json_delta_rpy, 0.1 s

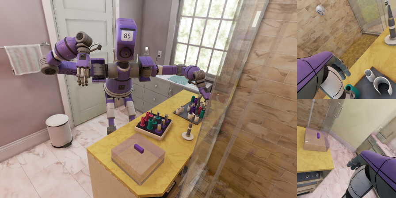R 419 -251 289, 0 0 -100, 99 -14 0, 96, tips 15 -12 123, 21 106 124, 4 106 125, -13 107 122. L 520 491 97, 0 -1 -100, -96 -26 0, 36, tips 15 -21 125, 24 -72 126, 7 -72 126, -10 -40 66. Base. Camera 1283 -199 621, -83 31 -47, 30 95 8

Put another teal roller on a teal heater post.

{"left": {"position": {"x": -0.2, "y": 3.7, "z": -2.4}, "rotation": {"roll": 0.3, "pitch": 0.2, "yaw": 0.3}}}
